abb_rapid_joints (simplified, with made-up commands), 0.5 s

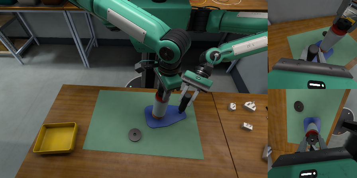R joints 131 8 -120 84 -46 77 127, 582 16 188, 0 0 -100, -93 -37 0, 39. L joints 113 53 -113 132 45 -45 -110, 567 119 114, 69 -45 -57, -55 -84 0, 30. Torso joints 540. Base. Camera 910 -55 621, -61 -7 -79, -8 100 -3
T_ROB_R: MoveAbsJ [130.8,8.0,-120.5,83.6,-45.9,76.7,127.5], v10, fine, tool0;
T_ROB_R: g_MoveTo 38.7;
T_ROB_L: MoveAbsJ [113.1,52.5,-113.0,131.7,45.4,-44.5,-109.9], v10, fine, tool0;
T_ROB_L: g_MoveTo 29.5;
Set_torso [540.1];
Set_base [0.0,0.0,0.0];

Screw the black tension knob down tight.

T_ROB_R: MoveAbsJ [131.7,7.3,-121.9,83.3,-44.5,76.3,134.6], v20, fine, tool0;
T_ROB_R: g_MoveTo 23.6;
T_ROB_L: MoveAbsJ [113.1,52.6,-113.0,131.7,45.5,-44.6,-109.7], v10, fine, tool0;
T_ROB_L: g_MoveTo 16.2;
Set_base [0.1,0.0,0.0];
